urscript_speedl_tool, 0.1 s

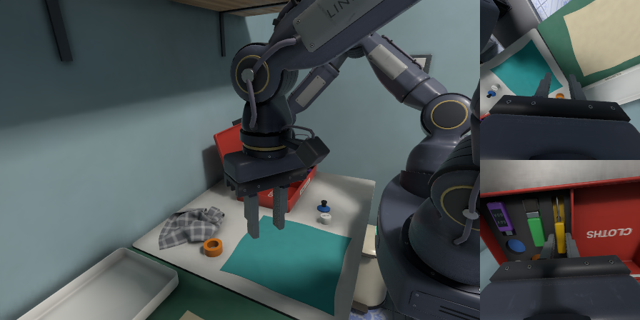R 151 418 907, 0 100 0, -49 0 -87, 21. L 31 241 345, 0 100 1, -90 0 -44, 35. Base. Camera 451, -1 36 93, 100 4 0

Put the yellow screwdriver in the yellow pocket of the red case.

speedl(in_tool([0.009, 0.009, -0.129, 0.00, 0.00, 0.00]), a=5) # right
rq_move(153) # right
speedl(in_tool([0.000, 0.000, 0.000, 0.00, 0.00, 0.00]), a=5) # left
rq_move(174) # left
set_base([0.000, 0.000, 0.00])
